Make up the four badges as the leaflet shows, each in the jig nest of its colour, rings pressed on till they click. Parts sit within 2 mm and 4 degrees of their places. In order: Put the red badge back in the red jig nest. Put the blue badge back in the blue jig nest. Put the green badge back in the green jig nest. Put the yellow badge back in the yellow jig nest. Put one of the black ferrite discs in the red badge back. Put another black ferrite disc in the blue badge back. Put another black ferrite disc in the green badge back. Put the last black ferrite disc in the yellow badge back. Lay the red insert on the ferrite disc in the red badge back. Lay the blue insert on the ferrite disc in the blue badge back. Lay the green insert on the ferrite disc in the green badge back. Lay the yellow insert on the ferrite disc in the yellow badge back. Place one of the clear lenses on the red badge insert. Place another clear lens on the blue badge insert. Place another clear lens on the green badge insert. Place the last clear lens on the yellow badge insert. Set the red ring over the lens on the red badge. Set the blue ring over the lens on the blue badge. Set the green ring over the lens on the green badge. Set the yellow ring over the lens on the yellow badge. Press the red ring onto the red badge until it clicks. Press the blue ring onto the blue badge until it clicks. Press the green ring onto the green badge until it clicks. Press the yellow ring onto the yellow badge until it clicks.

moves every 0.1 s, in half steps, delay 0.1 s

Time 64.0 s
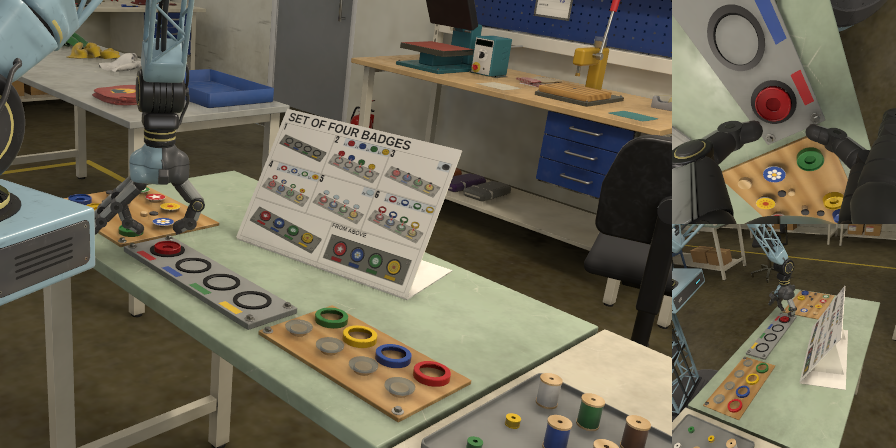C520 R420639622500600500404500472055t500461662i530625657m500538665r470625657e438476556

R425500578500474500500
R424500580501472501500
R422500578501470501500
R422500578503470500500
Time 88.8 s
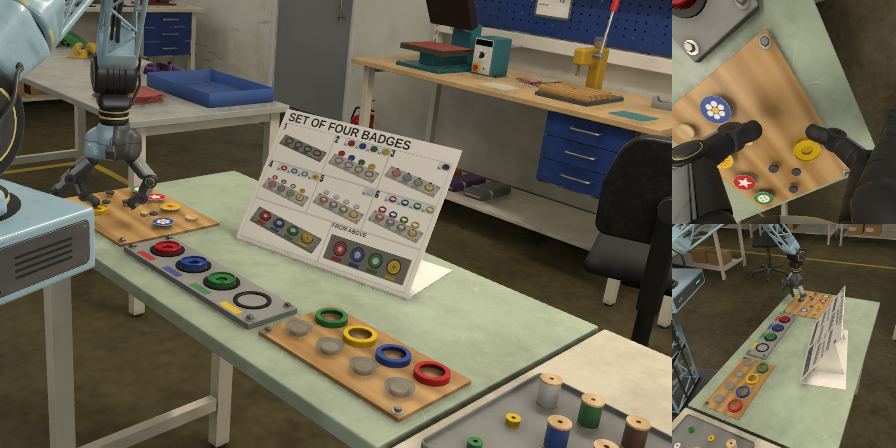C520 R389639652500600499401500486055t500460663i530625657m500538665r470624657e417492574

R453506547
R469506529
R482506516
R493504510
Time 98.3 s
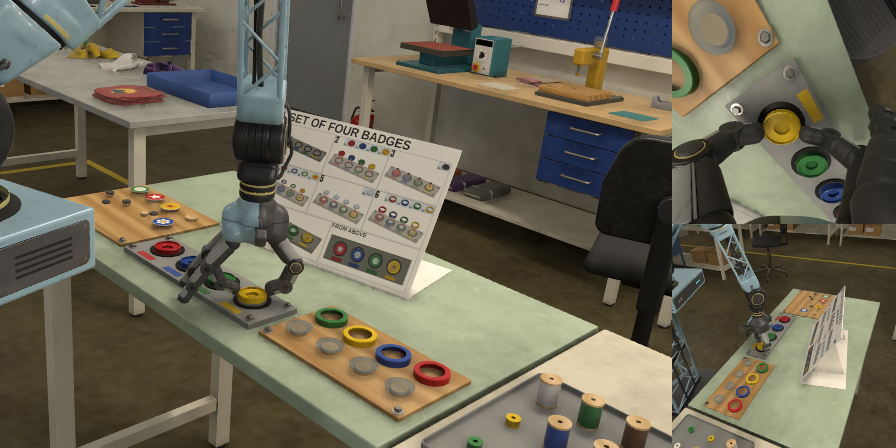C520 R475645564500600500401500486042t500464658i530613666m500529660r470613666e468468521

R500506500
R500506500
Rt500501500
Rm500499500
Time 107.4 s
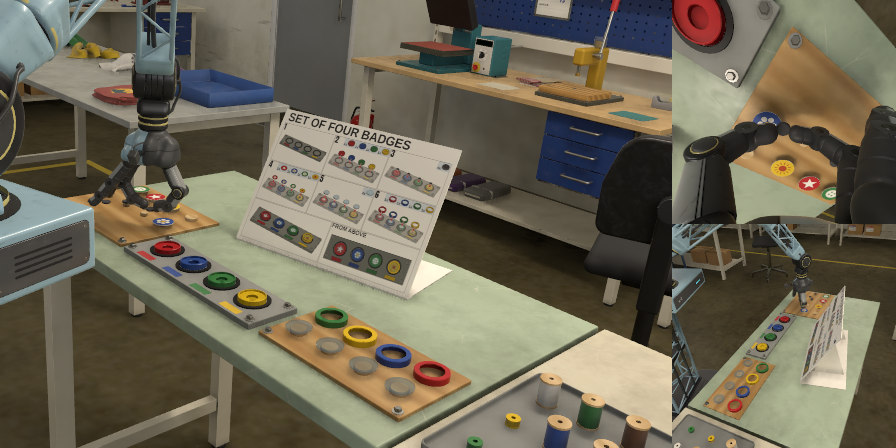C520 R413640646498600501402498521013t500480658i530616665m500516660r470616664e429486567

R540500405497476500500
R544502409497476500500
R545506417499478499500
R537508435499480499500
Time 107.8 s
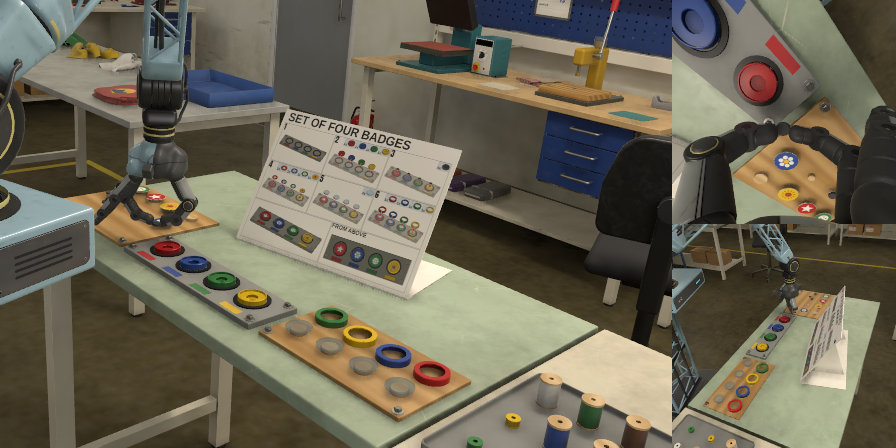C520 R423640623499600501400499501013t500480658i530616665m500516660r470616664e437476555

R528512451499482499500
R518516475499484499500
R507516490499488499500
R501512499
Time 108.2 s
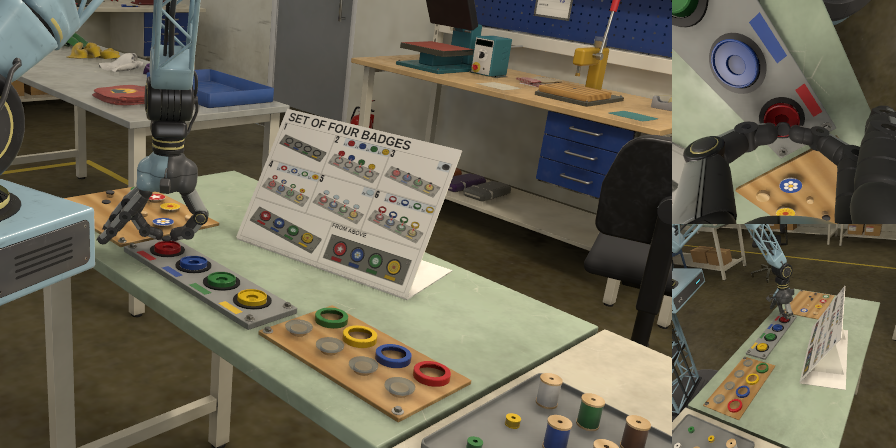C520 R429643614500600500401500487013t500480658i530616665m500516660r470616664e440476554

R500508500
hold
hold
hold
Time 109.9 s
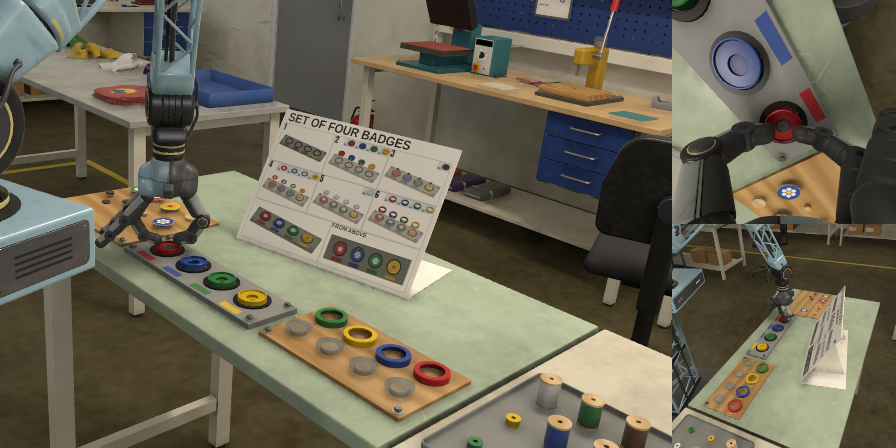C520 R429645614500600500401500485020t500477658i530622660m500520660r470622659e440476554

Ri500504496r500502498
hold
R499494499
R499484499i500504496
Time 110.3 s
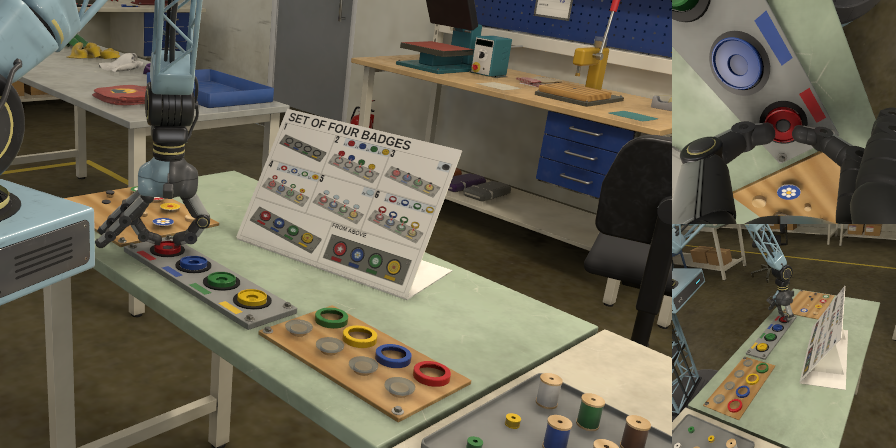C520 R429645614500600500401500485020t500477658i530622659m500520660r470625657e440476554

R496480507t500499500m500501500
R487482518i500503497
R472488537
R456492555
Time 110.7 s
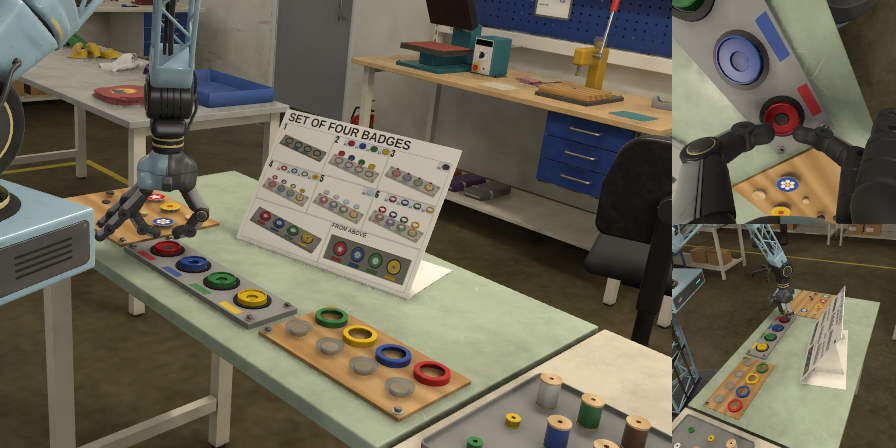C520 R427641616500600500401500486021t500476658i530622660m500521660r470625657e439475554

R448496570
R444500580
R441500586i500503497
R441500589
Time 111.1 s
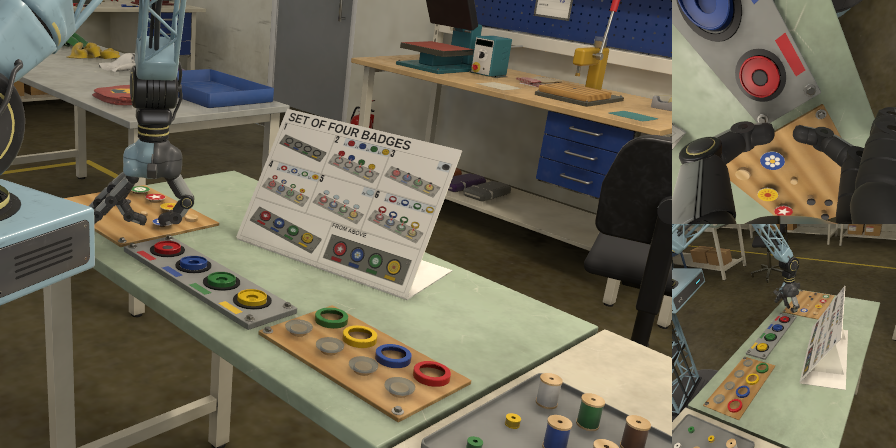C520 R415640632500600500401500486022t500476658i530621660m500521660r470625657e432482563

R445500590
R448500590i500503497
R449500592
R453500593i500503497
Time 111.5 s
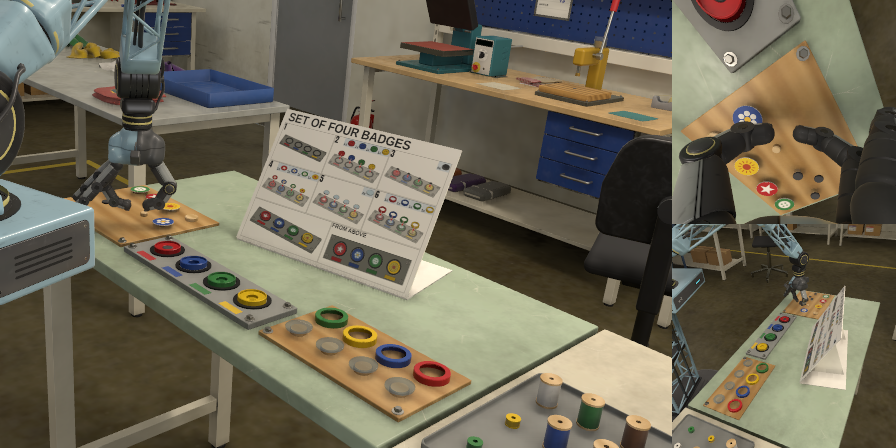C520 R403640652500600499401500485022t500476658i530619662m500521660r470625657e425493572

R460502589i500503497
R469504578i500503497
R478506559i500503497
R486506541i500503497
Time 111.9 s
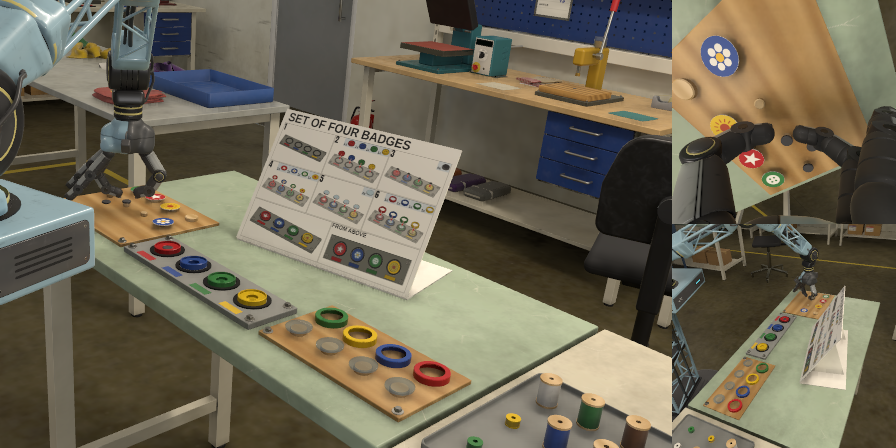C520 R395641670500600499401500485022t500476658i530617663m500521660r470625657e419505580

R492506524
R495504513i500505496
R500504506i500506495
R500502503i500506495
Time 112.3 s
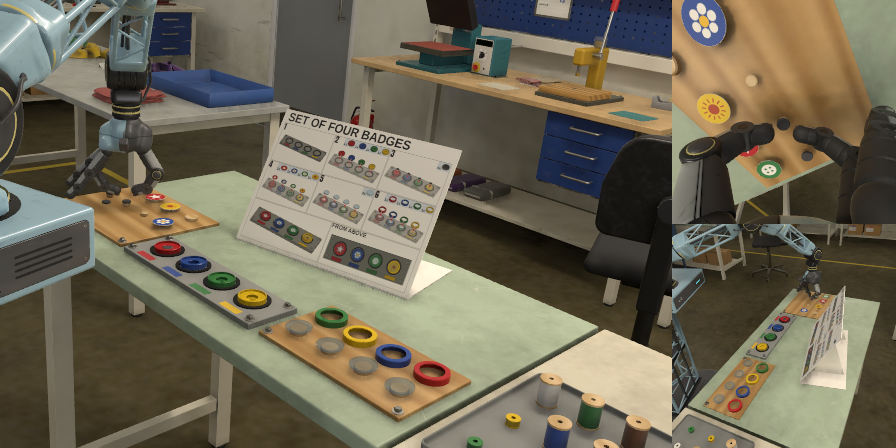C520 R393642675500600500401500485022t500476658i530617664m500521660r470625657e417508582

Ri500505496
R500500500i500505496
Ri500505496
hold
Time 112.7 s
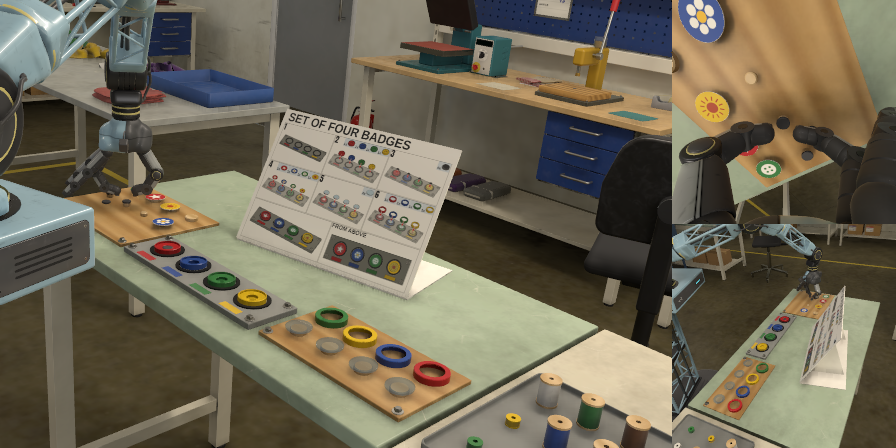C520 R393642675500600500401500485022t500476658i530623659m500521660r470625657e417509582

hold
R500504500
R500510500
R500516500
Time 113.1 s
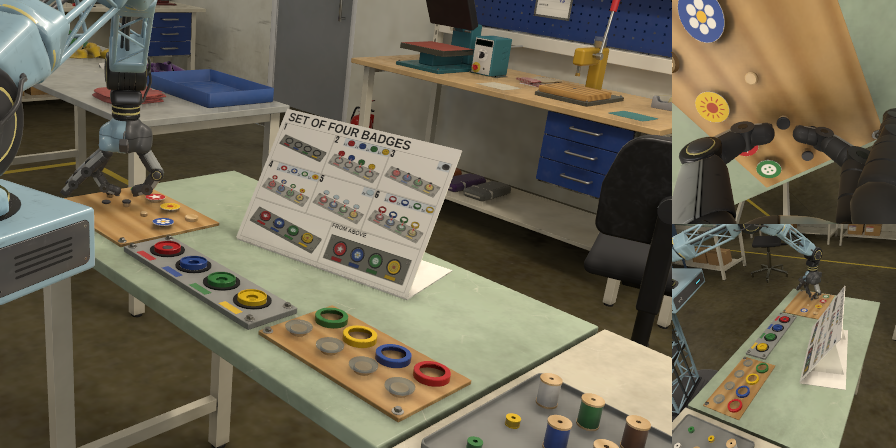C520 R393643675500600500401500485022t500476658i530625657m500521660r470625657e417509582

R500518500
R500516500
R500510500
hold
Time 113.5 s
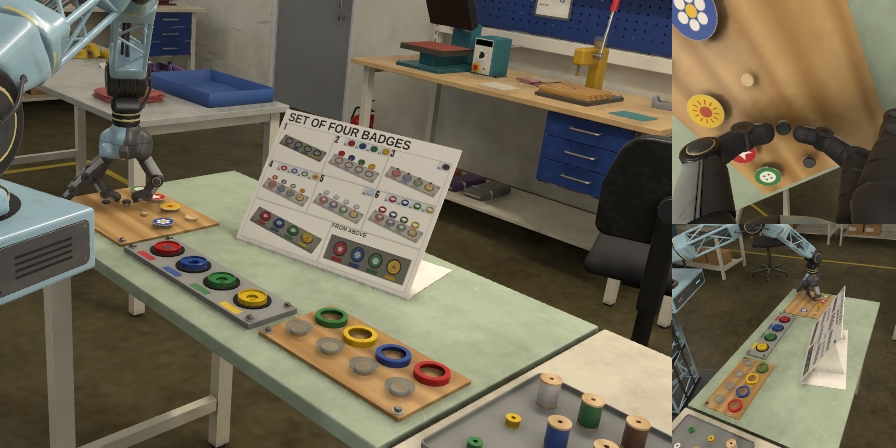C520 R393646675500600500401500485022t500476658i530625657m500521660r470625657e417511583

hold
Rt500502500m500498500
Rt500505500m500495500
Rm500495500
Rt500504500m500495500
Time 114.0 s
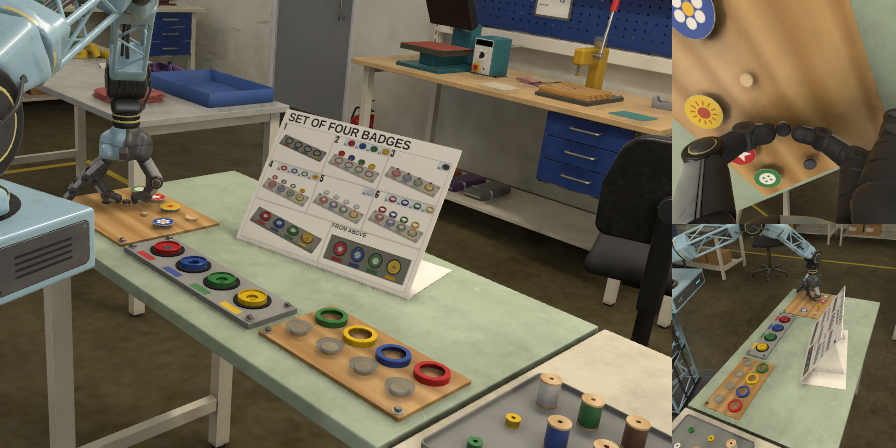C520 R393647675500600500401500485015t500480658i530625657m500517660r470625657e417511583

Rt500503500m500495500
Rt500499500i500499501m500498499r500498501
Rt500499499i500496504r500495504
R501496499i500495504r500494505
R501488499t500502499m500498499
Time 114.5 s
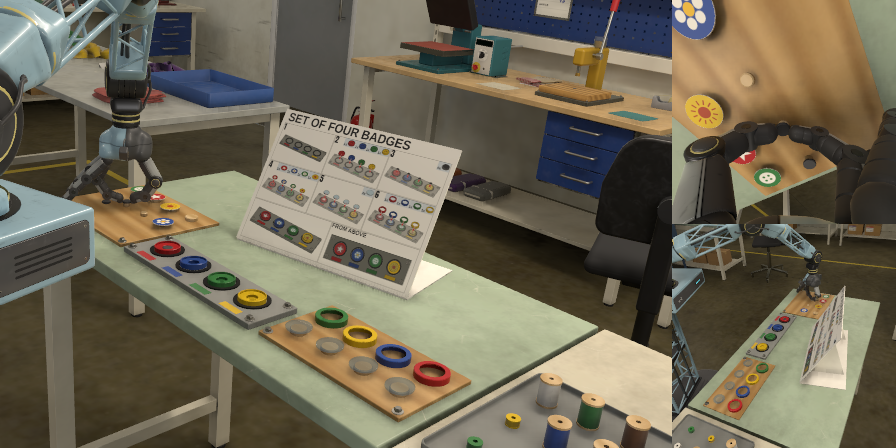C520 R393647675500600500401500485013t500480658i530624658m500516660r470622658e417511583

R500478500i500497502r500496504
R500478500i500496503r500497503
R500486500t500501500r500497502
Rr500501499
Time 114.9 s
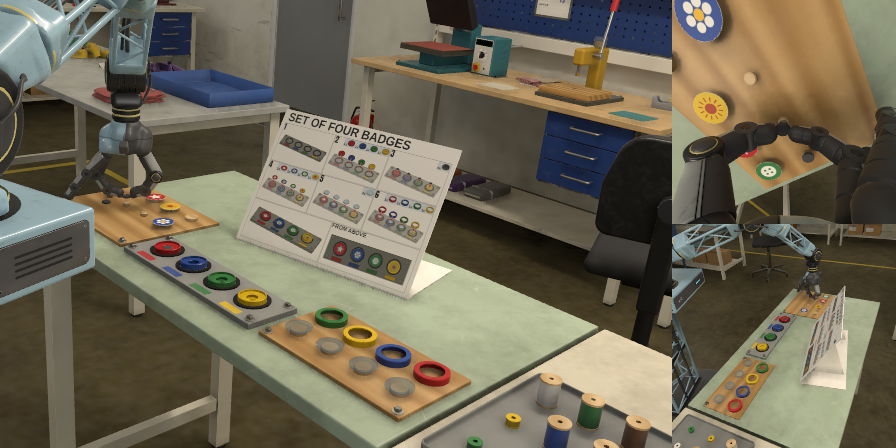C520 R393643675500600500401500485012t500480658i530617663m500516660r470617663e417509582

Rr500501499
Rr500499500
R501498499
R506494489
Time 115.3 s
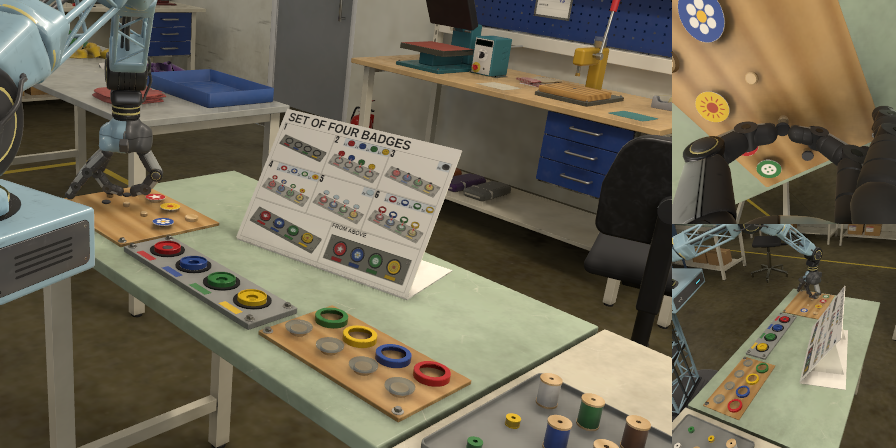C520 R393642675500600500401500485012t500480658i530616664m500515660r470615664e417509582

R511488476
R523486451
R532490429
R542494411
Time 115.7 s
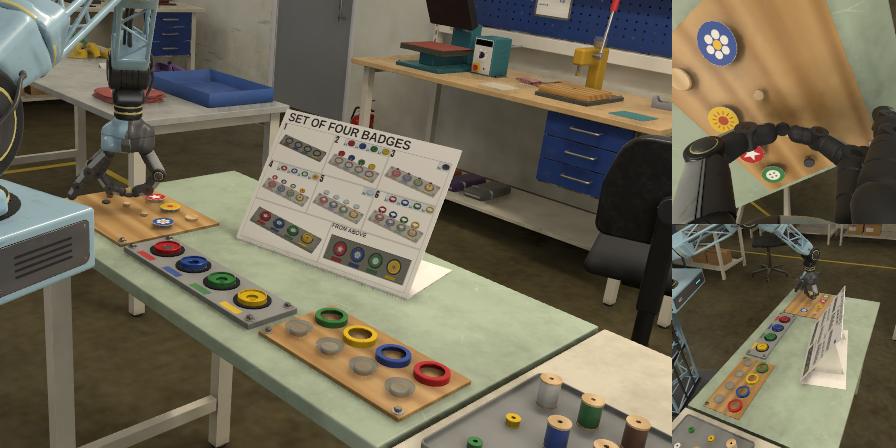C520 R397641668500600500401500485012t500480658i530616664m500515660r470615664e420503579

R550496404
R555498404
R558500404
R560500406
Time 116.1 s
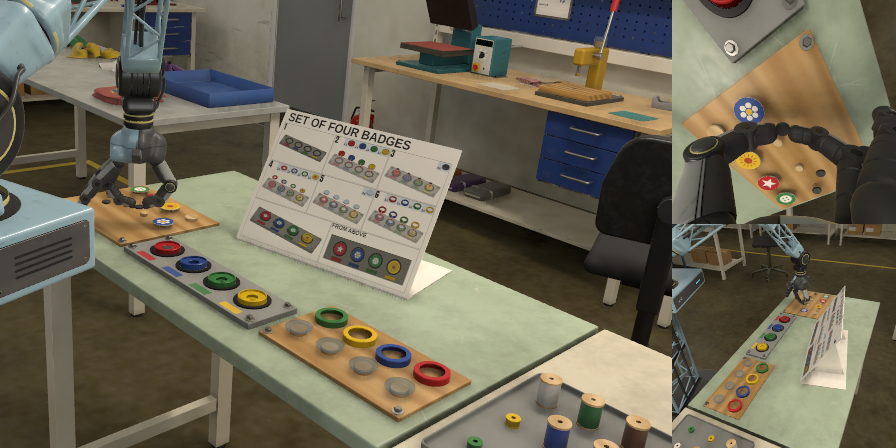C520 R409640645500600501401501485012t500480658i530616664m500515660r470615664e429486567

R561500407
R564500407
R565500409
R565498412
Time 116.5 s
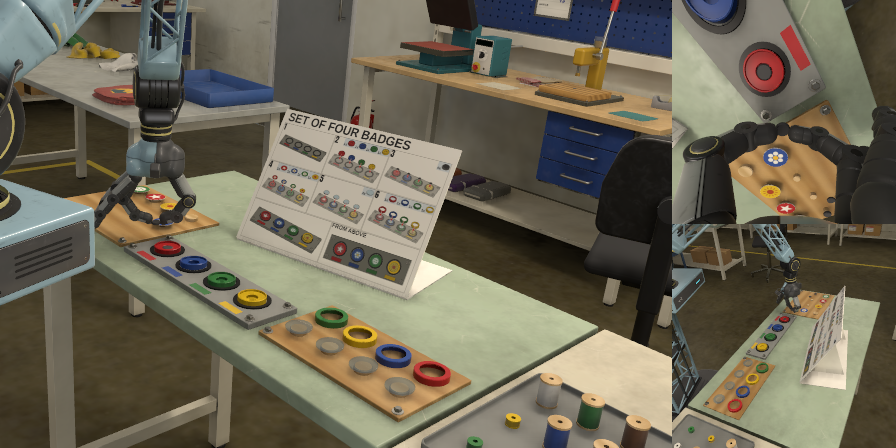C520 R421640627500600501401500485012t500480658i530616664m500515660r470615664e435479559

R565500412
R568502412
R566502416
R556508428
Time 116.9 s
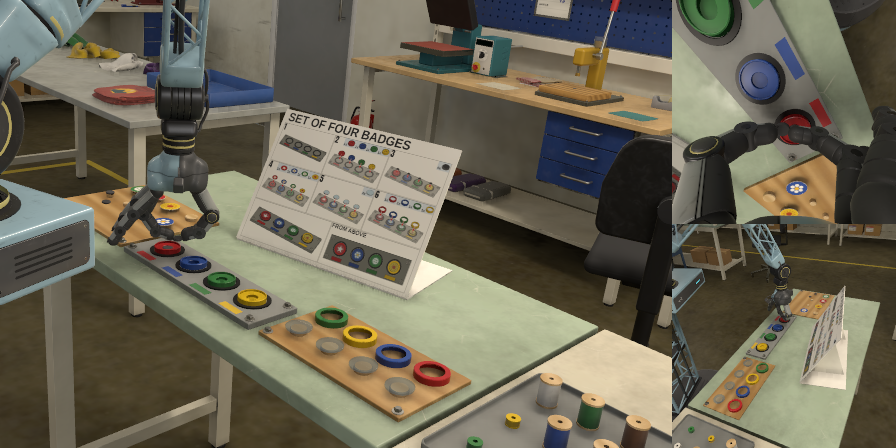C520 R436640607500600501401500485012t500480658i530616664m500515660r470615664e443472549

R543514446
R527518467
R512518486
R504514496
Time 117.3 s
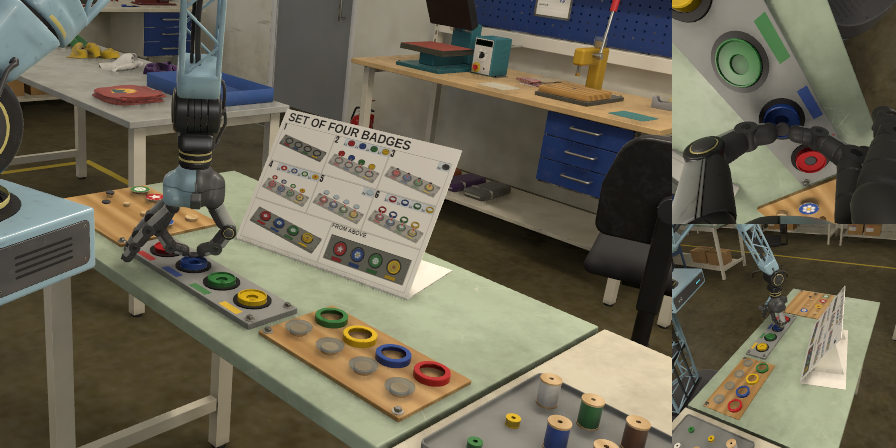C520 R444643597500600500401500485012t500480658i530616664m500515660r470615664e449471544

R500508500
R500502500
hold
hold
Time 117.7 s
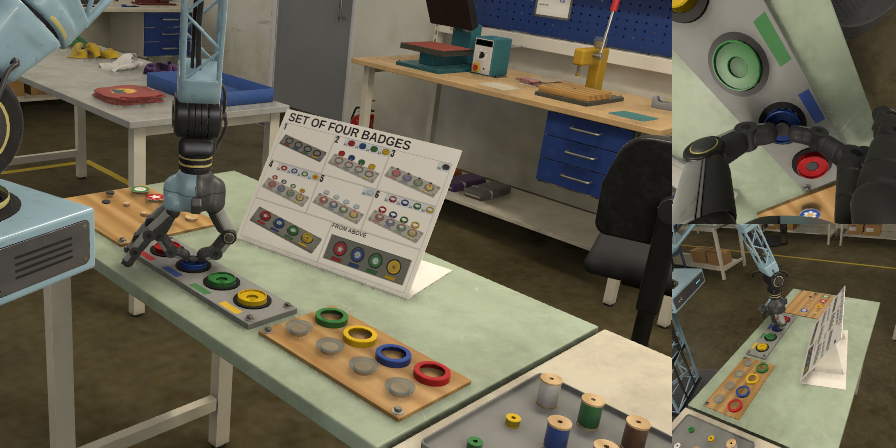C520 R444645597500600500401500485012t500480658i530616664m500515660r470615664e449472545

R501500501
hold
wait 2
Rm500499500
Rt500499500m500501500
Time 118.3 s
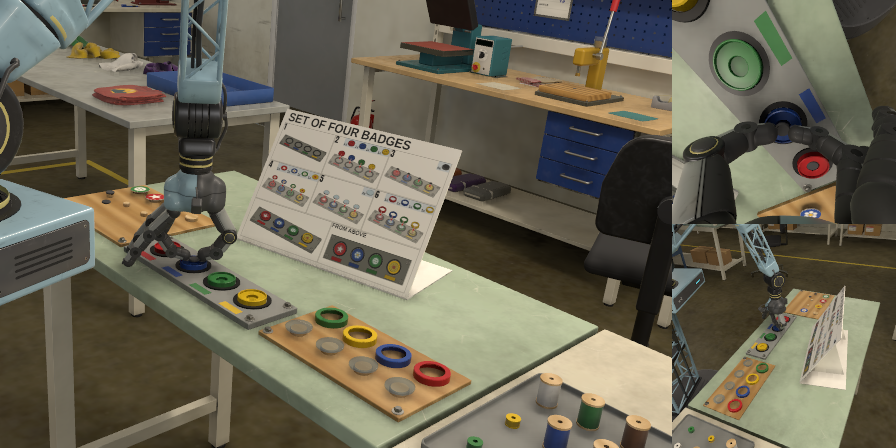C520 R445645597500600500401500485012t500480658i530616664m500515660r470615664e449472545

hold
Rt500498500m500502500
Rt500497500i500503498m500505500r500503498
Rt500498500i500506496r500506495
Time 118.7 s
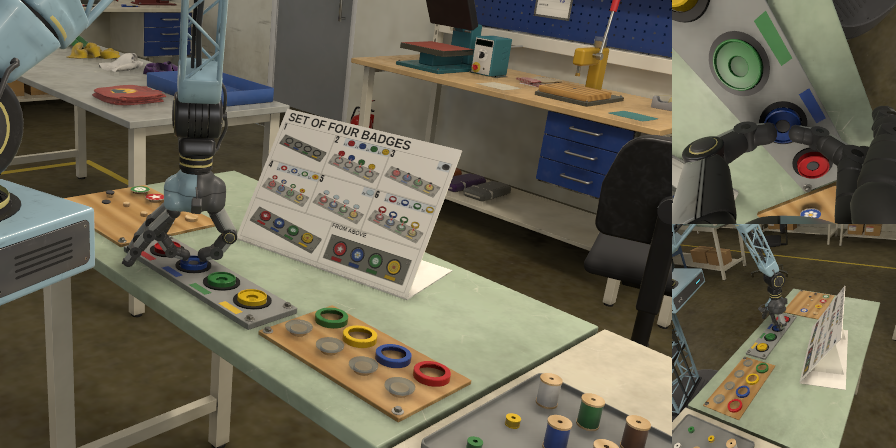C520 R445645597500600500401500485014t500479658i530616664m500516660r470615664e449472545

Ri500506495r500507495
Ri500504496r500506496
Ri500504496r500504497
Ri500503497
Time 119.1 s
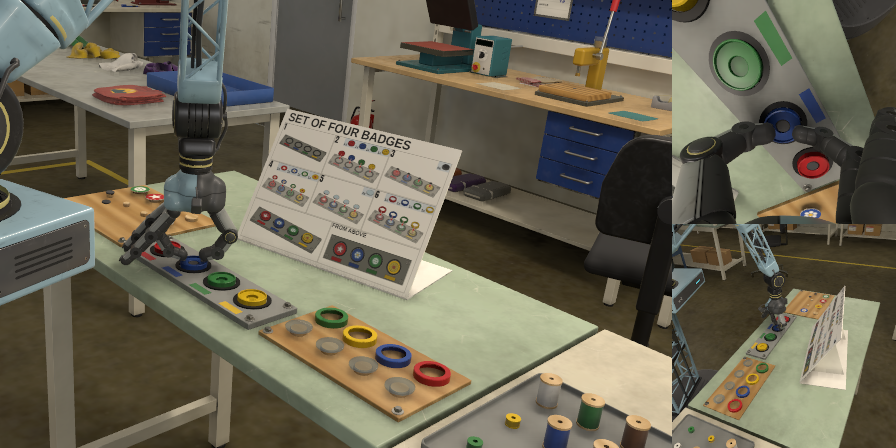C520 R445645597500600500401500485020t500477658i530619662m500521660r470624658e449472545

Ri500503497
Ri500503497r500502498
Ri500503497r500503497
Ri500507494
R500498500i500507494
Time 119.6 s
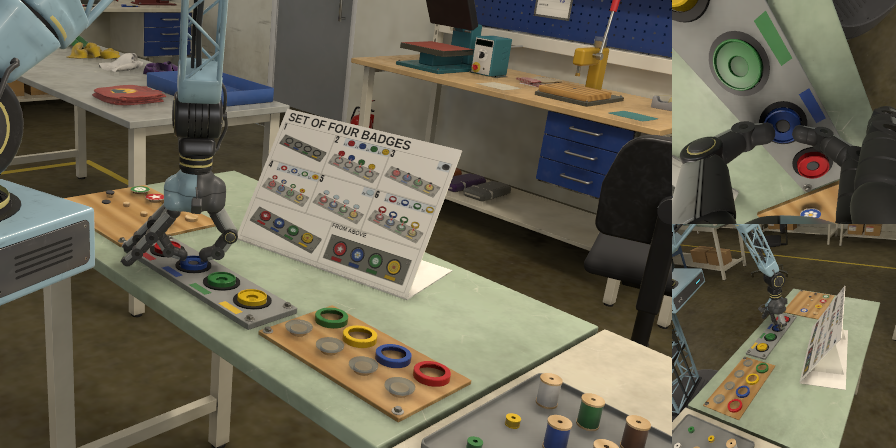C520 R445645597500600500401500485021t500477658i530618663m500521660r470622659e449472545

R500488500i500507493
R499478501t500499500i500503497m500501500
R490480512500498500500i500501499
R474486527500494500500
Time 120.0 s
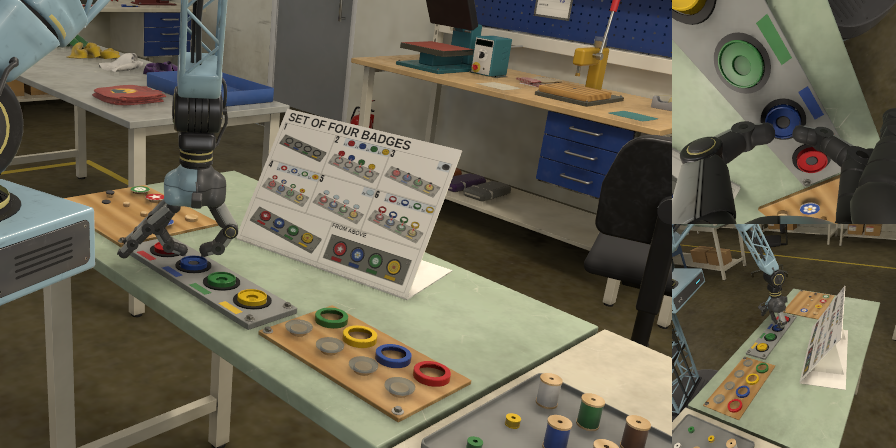C520 R444641598500600500401500485022t500476658i530625657m500521660r470622659e449470543

R456492550500492500500
R444494566500492500500
R432498577500492500500
R428500581500490500500
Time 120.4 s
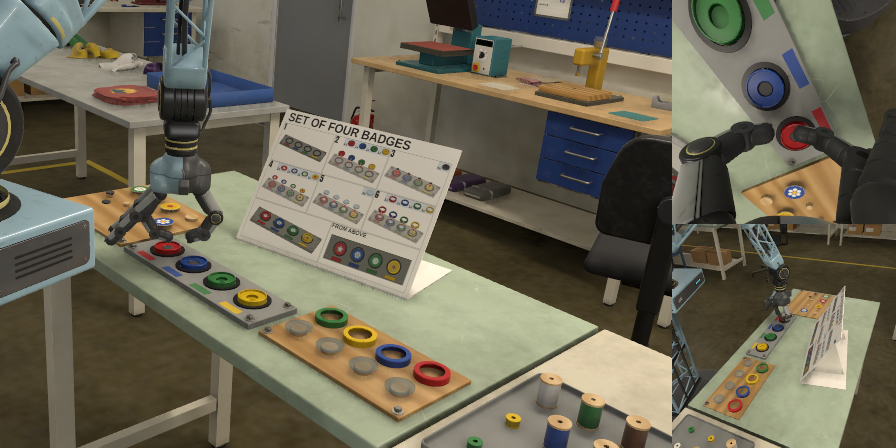C520 R434640609500600500402500480022t500476658i530625657m500521660r470622659e445472547

R428500584500488500500
R429498585500488500500
R429500585500488500500
R428500587503488500500
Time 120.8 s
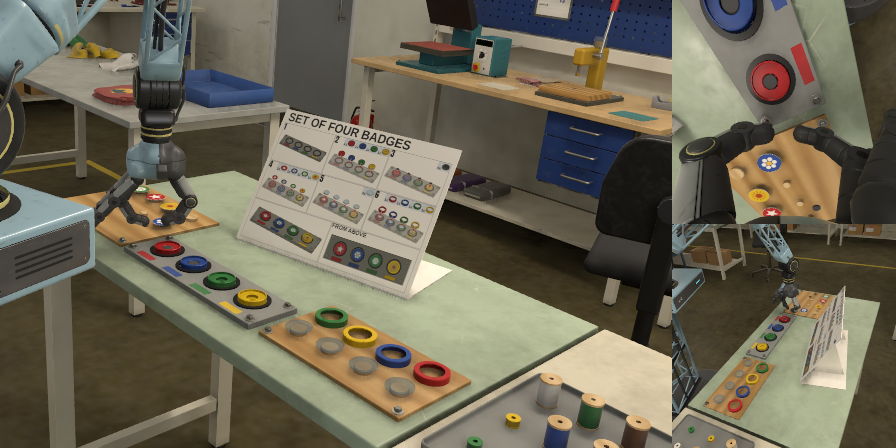C520 R416640630500600499405500470022t500476658i530625657m500522660r470622659e436481560

R428500587503488500500
R432500586503488500500
R434500587501488501500
R432500588500488500500
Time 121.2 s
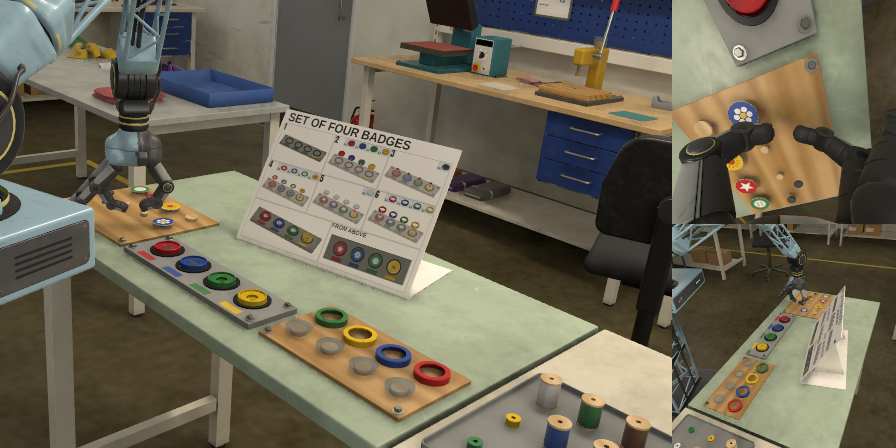C520 R401640649500600500408500461022t500476658i530625657m500522660r470622659e429491570

R433500590501488499500
R436500590503490500500
R444502583503490500500
R452506572501490499500
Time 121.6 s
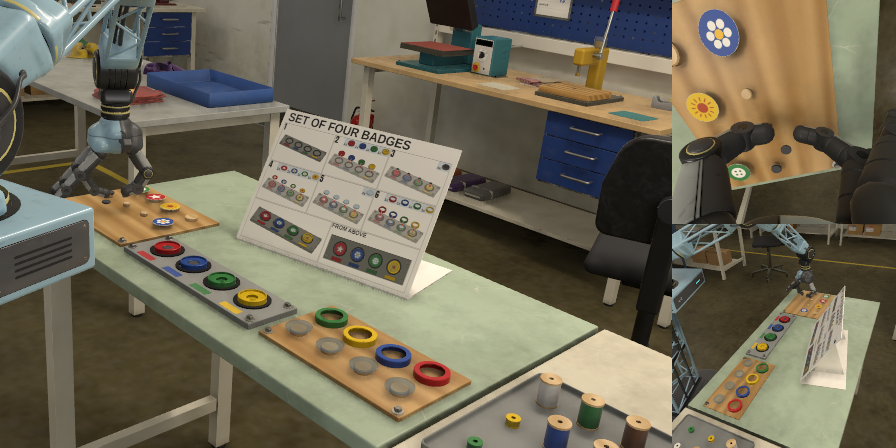C520 R387640669500600499411500454022t500476658i530625657m500522660r470622659e419504579

R464506553501490499500
R478506535503492500500
R491506520503492500500
R494504511
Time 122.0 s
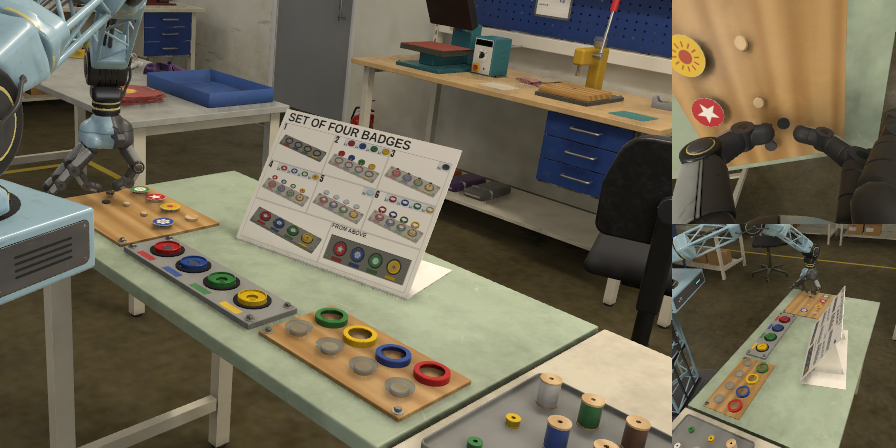C520 R382642677500600499414500449022t500476658i530625657m500522660r470622659e415512583

R494504505501496501500
hold
hold
hold
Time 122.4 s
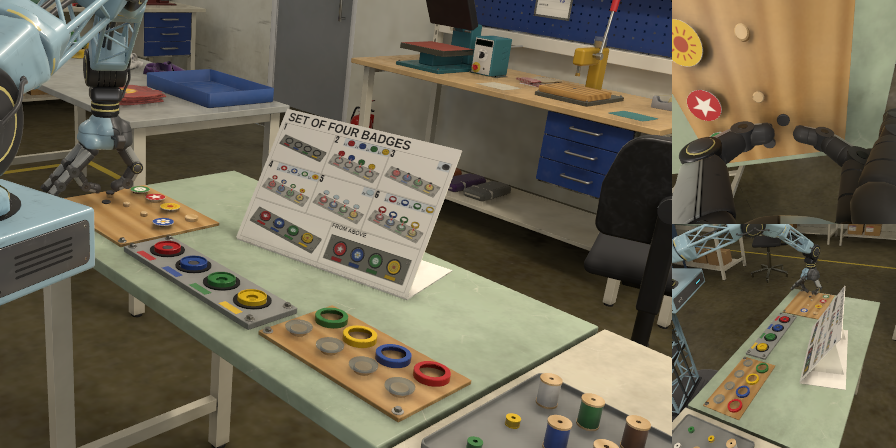C520 R381642678500600500416500446022t500476658i530625657m500522660r470622659e414513584

R500500500
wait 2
R500504500
R501508499
R501512499
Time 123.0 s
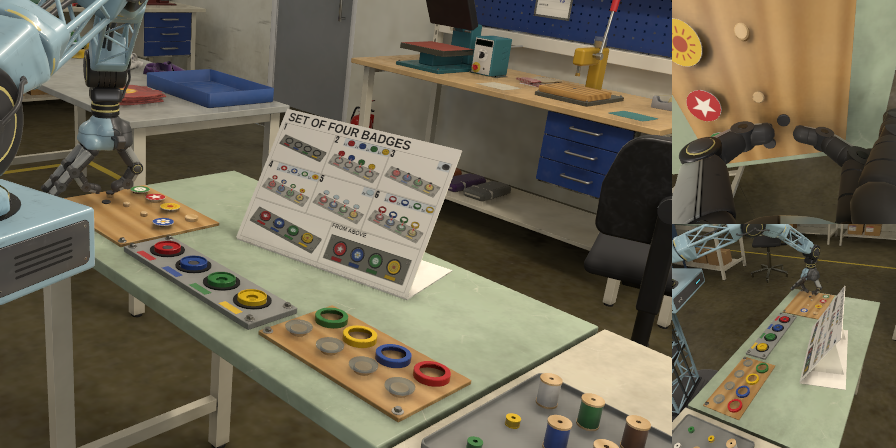C520 R381643678500600500416500446022t500476658i530625657m500522660r470622659e414514584

R500510500
R500510500
R500510500
R500510500
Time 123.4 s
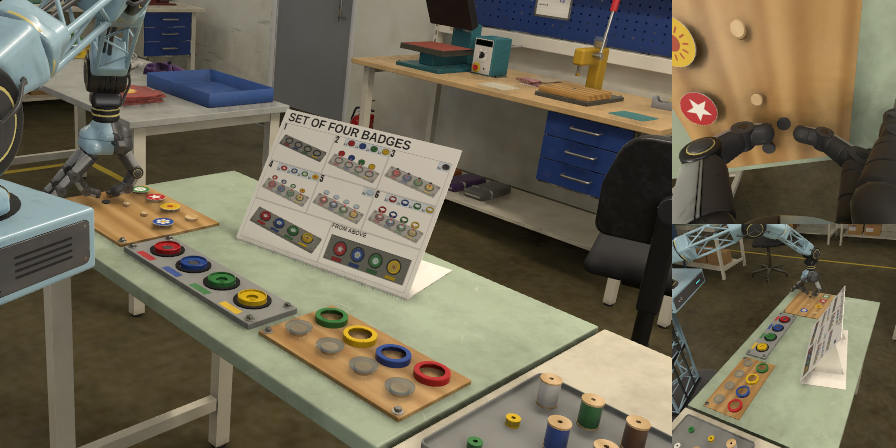C520 R381646678500600500416500446022t500476658i530625657m500522660r470622659e414515585

R500510500
R501510499
R501510499
R500508500
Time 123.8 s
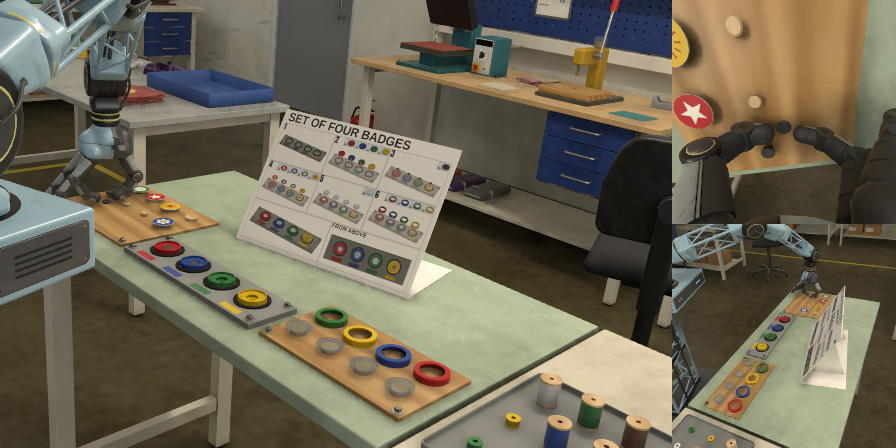C520 R381648678500600500416500446022t500476658i530625657m500522660r470622659e414517585

R500506500
R500506500
R501506499
R500500500
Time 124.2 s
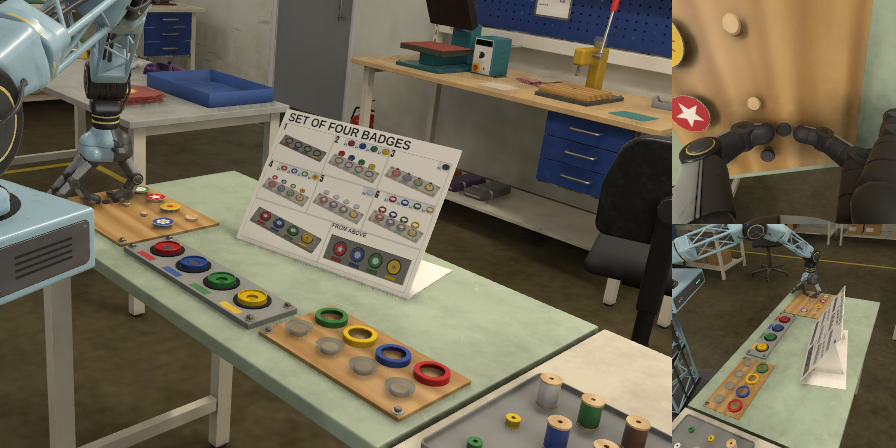C520 R381649678500600500416500446022t500476658i530625657m500521660r470622659e414518585

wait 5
Rt500502500m500498500r500502498
Rt500505500m500495500
hold
Rt500504500m500495500
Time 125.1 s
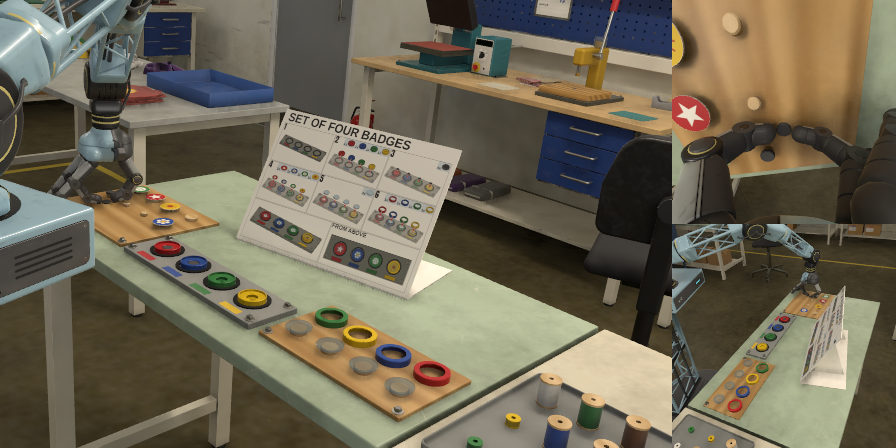C520 R381649678500600500416500446015t500479658i530625657m500518660r470621660e414518585

Rt500503500m500495500
Rt500498500m500499500
Rt500499499i500497503m500499499r500502498
Ri500495504r500500499
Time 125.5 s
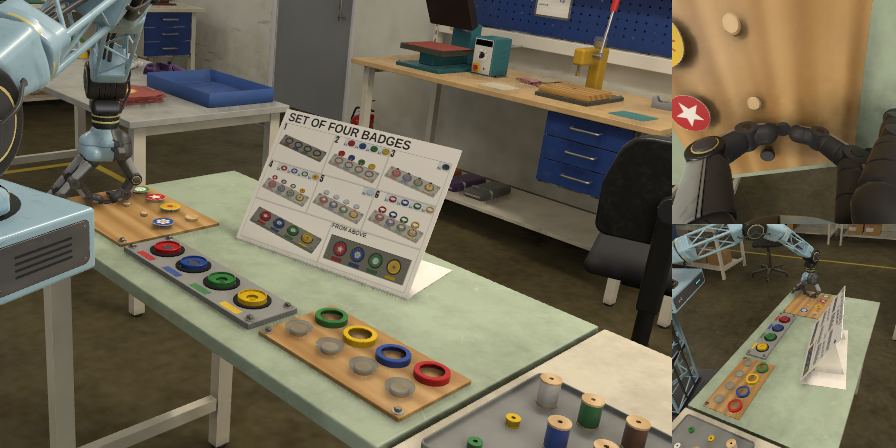C520 R381649678500600500416500446013t500480658i530625657m500516660r470621660e414518585

R501500499t500502499m500498499r500499500
R501494499t500502500i500497502
R500486500i500496503
R500478500
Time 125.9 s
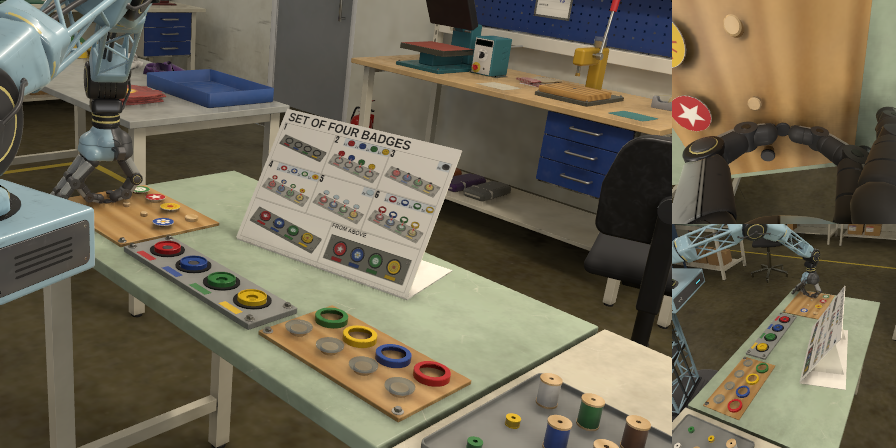C520 R381648678500600500416500446012t500480658i530619662m500516660r470615665e414517585

R500478500r500505496
R500484500
hold
hold
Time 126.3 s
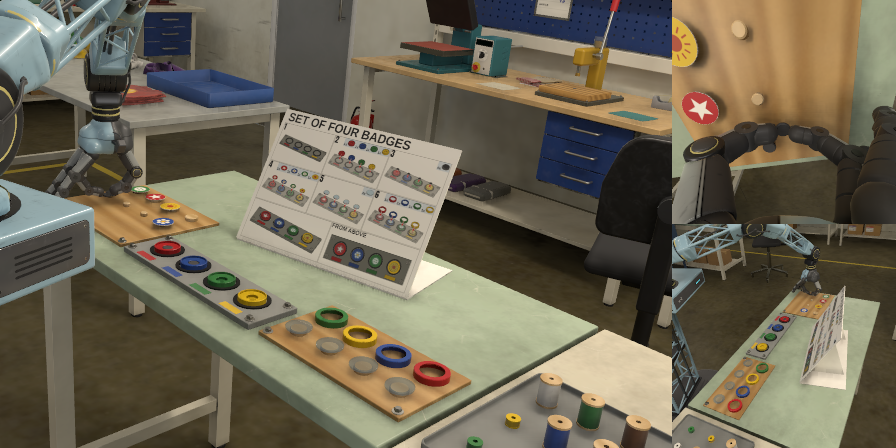C520 R381645678500600500416500446012t500480658i530616664m500516660r470617664e414515584

hold
R502490496500502500500
R506482489500506500500
R518478472500506500500
R533482453500506500500
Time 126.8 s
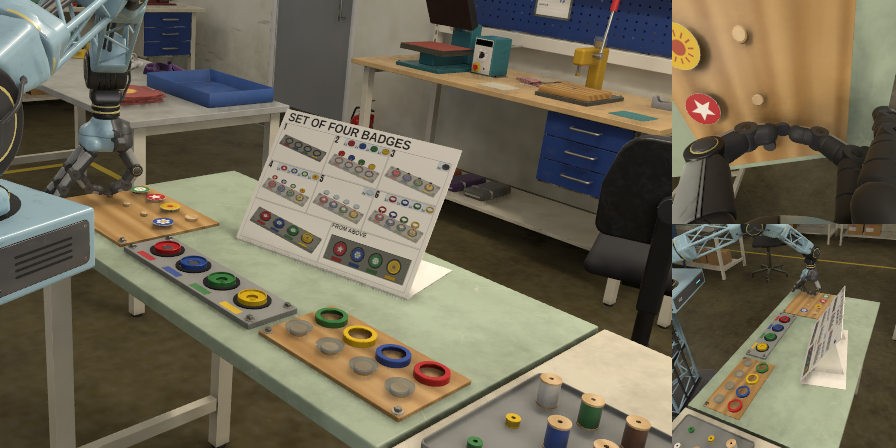C520 R382642676500600500414500449012t500480658i530616664m500516660r470617664e416510583

R549488432500508500500
R561494416500508500500
R565496412500508500500
R565498412497508500500
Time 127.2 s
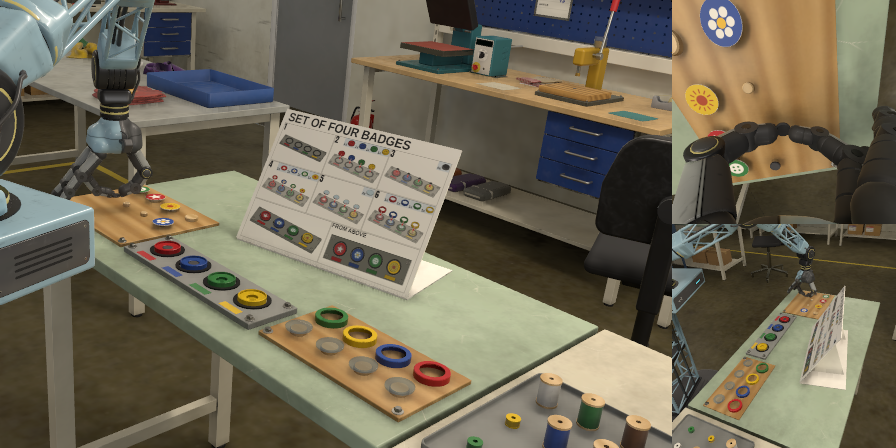C520 R393640661500600501412501453012t500480658i530616664m500516660r470617664e425496574

R568498412497510500500
R571500412497510500500
R571500412499510501500
R569500413499510501500
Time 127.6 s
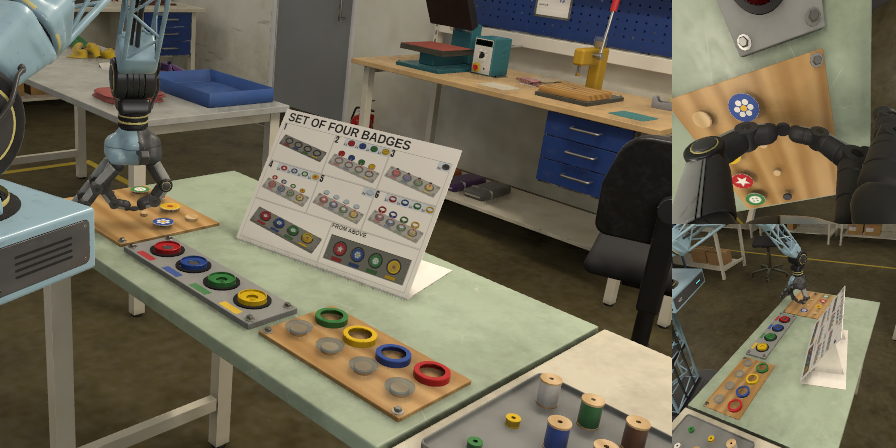C520 R408640642500600501408501460012t500480658i530616664m500516660r470617664e433485564

R569500413497510500500
R571498415497510500500
R572500416499510501500
R572500416500510500500
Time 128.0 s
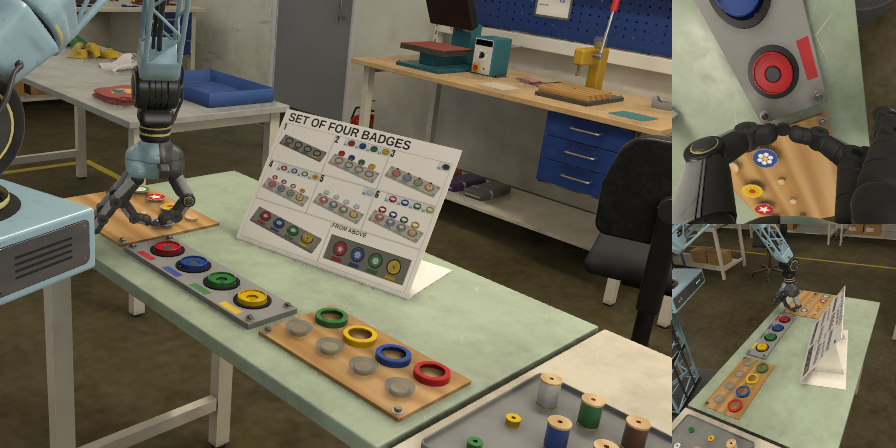C520 R423640623500600501405500467012t500480658i530616664m500516660r470617664e441477554

R572500416499510499500
R571500415497510500500
R572500416499510501500
R575500416500510500500
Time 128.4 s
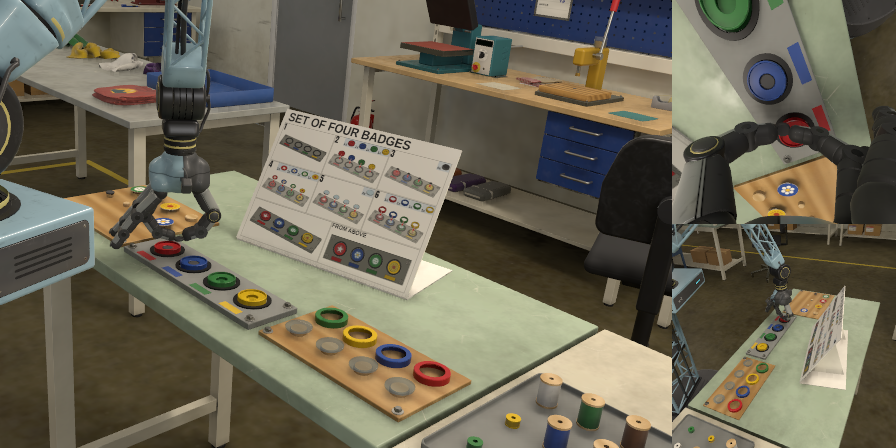C520 R439640604500600500403500475012t500480658i530616664m500516660r470617664e448471544

R573500417500508500500
R569502422499508499500
R563508433497508500500
R547514448499508501500
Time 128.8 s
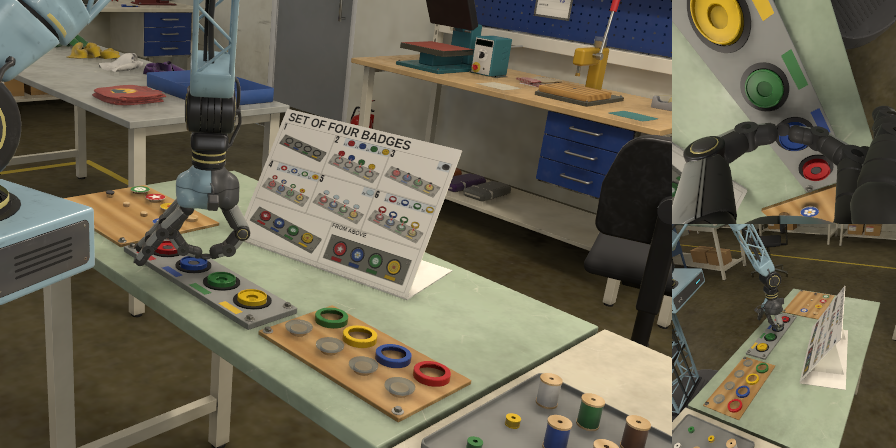C520 R455640587500600501402501481012t500480658i530616664m500516660r470617664e456467534

R528518468500506500500
R512518486499504499500
R503512497
R501508501
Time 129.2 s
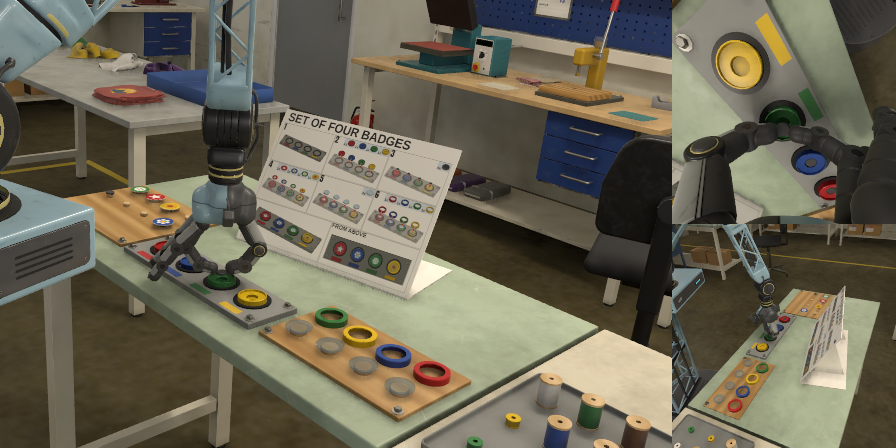C520 R460644581500600500401500485012t500480658i530616664m500516660r470617664e458469534

hold
hold
hold
Rm500499500r500501499
